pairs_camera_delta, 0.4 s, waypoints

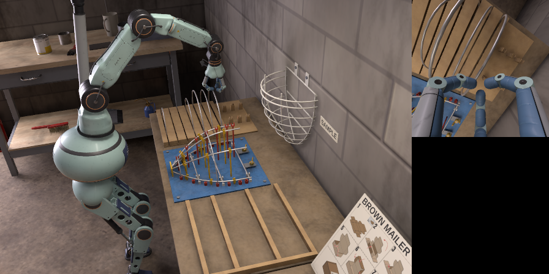R 48 -234 2034, 4 75 66, 98 -17 13, 16, tips 0 -16 133, 14 8 132, -13 8 132. Base. Camera 1871, -7 -85 -53

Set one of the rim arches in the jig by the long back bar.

position x=-2 y=+19 z=+16 rotation rx=+0.2 ry=+0.7 rz=-0.8 grip=+1 thumb thumb_x=+0 thumb_y=+0 thumb_z=+0 index index_x=+0 index_y=+0 index_z=+0 middle middle_x=+1 middle_y=-1 middle_z=+0 | base forward=+0 left=-1 turn_left=+0.0
